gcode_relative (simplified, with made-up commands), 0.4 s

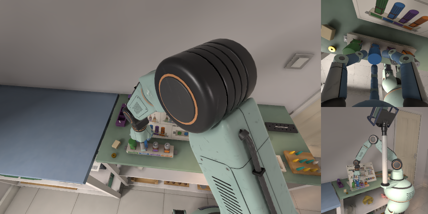R 333 335 902, 0 -1 -100, -28 -96 1, 40, tips 0 -28 147, 24 14 146, -25 14 146. Base. Camera 44 218 1562, 62 7 -78, 11 -99 0

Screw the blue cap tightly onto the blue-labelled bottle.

G91 G1 X-0.2 Y0.1 Z1.8 A0.5 B0.4 C42.7 S41.3
